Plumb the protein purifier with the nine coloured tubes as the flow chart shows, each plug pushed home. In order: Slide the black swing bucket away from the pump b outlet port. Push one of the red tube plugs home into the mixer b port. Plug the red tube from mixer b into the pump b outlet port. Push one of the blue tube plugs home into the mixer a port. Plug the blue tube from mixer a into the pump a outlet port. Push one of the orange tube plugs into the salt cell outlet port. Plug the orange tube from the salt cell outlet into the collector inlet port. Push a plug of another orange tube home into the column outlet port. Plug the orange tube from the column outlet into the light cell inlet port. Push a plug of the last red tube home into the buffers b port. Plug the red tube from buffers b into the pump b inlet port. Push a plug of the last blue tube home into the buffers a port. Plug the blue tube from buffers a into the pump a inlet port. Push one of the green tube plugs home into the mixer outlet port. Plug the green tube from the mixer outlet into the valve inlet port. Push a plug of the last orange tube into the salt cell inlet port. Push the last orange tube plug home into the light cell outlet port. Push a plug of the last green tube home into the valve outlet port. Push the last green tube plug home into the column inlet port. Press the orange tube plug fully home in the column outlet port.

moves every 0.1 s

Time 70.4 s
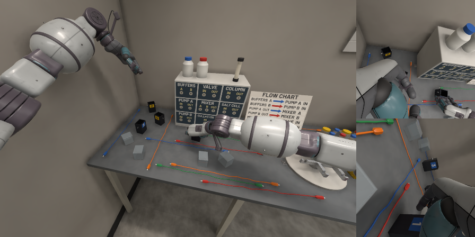C535 R526635399514576563402500522052t521509654i521607655m509554593e636572298 L451548414561561450494440420006t524461633i527423635m508446593e394539315

R495468475
R496477483
R499492494
hold
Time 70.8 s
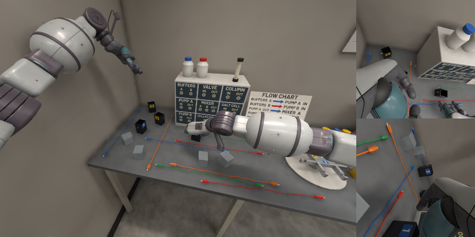C535 R525626392514576563402500522052t521509654i521607655m509554593e639568297 L451548414561561450494441420006t524461633i527423635m508446593e394539316

hold
hold
hold
R499489500499503501500t500503500i500497500
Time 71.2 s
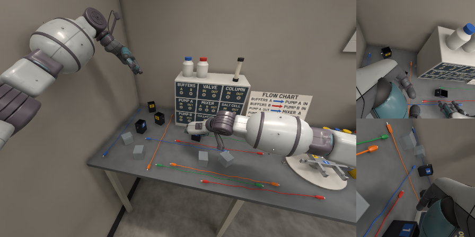C535 R525626392514576563402500522052t521509654i521607655m509554593e639568296 L451548414561561450494440420006t524461633i527423635m508446593e394539315

R498481501498506503500t500505497i500494494
R495483502498510505500t501508491i501491489
R492493504497514507500t502511483i502491484
R491501504496516508500t503509483i503491486
